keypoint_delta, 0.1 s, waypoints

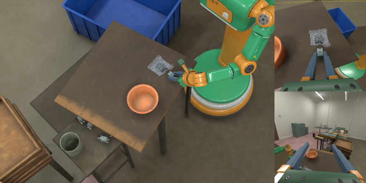R -89 1323 1042, -29 7 -95, -96 2 30, 80. L 27 1676 808, -45 77 45, 71 0 71, 20. Camera 1699, -7 91 40, 100 8 0

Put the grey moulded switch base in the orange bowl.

R500500500499500500499500500 L508466491495500496505500505
